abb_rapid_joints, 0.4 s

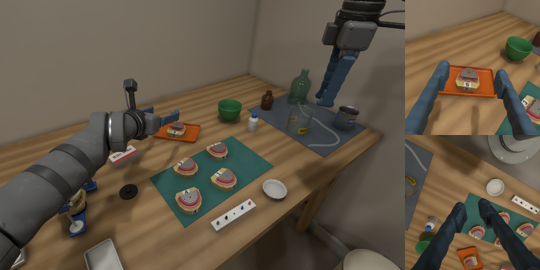R joints 92 37 -74 113 -131 133 157, 453 -135 277, 0 -1 -100, -78 63 -1, 20. L joints 52 53 -63 94 -118 22 -5, 711 208 151, 75 -54 -38, -59 -81 0, 73. Camera 141 283 508, 74 -27 -62, -34 -94 0
T_ROB_R: MoveAbsJ [92.3,37.1,-74.4,112.6,-130.8,133.1,156.6], vmax, fine, tool0;
T_ROB_R: g_MoveTo 20.0;
T_ROB_L: MoveAbsJ [51.9,52.8,-62.9,93.8,-118.4,22.5,-5.2], vmax, fine, tool0;
T_ROB_L: g_MoveTo 72.7;

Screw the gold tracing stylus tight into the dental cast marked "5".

Stop;
